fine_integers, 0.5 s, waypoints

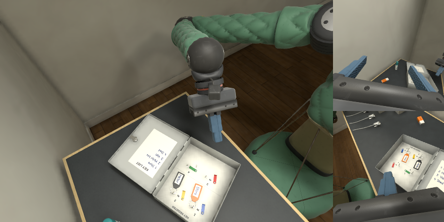R 573 -193 120, 22 64 -73, 94 -33 0, 0. L 753 224 318, 59 -81 -7, -81 -58 -13, 110. Camera 786 -56 576, -26 -51 -82, -84 54 -6
57335,-19255,11970,-21112,-14964,-8258,0,75295,22411,31798,16976,-10107,16915,11000

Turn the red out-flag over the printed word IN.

58212,-15717,8107,-21661,-15509,-7370,0,75300,22380,31777,16981,-10106,16924,11000
